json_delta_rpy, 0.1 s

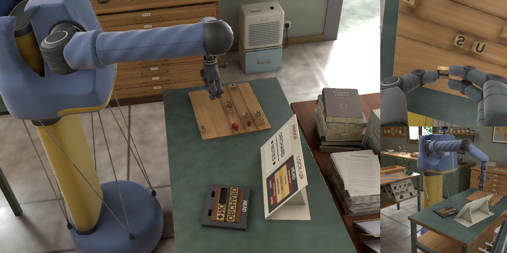R 613 75 77, 1 1 -100, 38 -92 -1, 19, tips 0 -22 159, 15 19 160, -15 19 160. Camera 592 -1601 1289, -5 77 -64, 100 0 -7

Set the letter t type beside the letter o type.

{"arm": {"position": {"x": -0.3, "y": -26.2, "z": -0.1}, "rotation": {"roll": 0.1, "pitch": 0.0, "yaw": -4.9}, "grip": 0.02}}
